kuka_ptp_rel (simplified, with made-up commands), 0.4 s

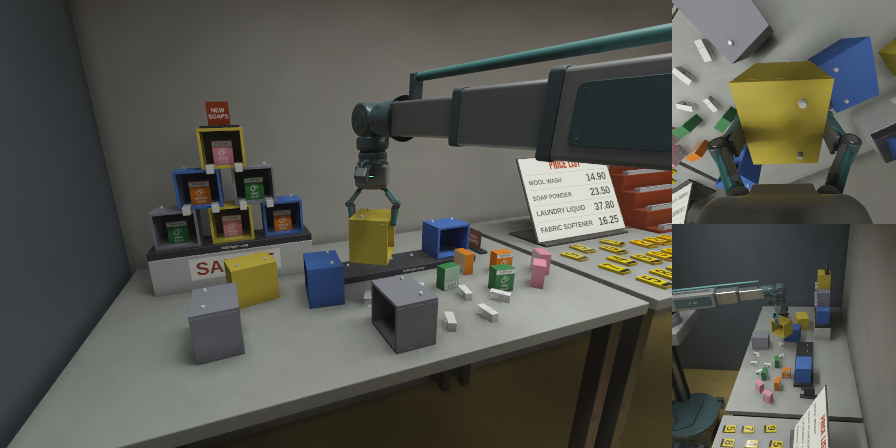R joints -11 93 113 127 0 -93 47, 736 139 199, 0 1 -100, 58 81 0, 85. Torso joints 706. Base. Camera 77 427 400, 92 -28 -27, -30 -95 -4

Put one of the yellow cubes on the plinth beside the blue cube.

PTP_REL {A1 5.68, A2 -1.89, A3 24.4, A4 24.2, A5 -0.32, A6 1.73, A7 14.91}
GRIP(79.4)
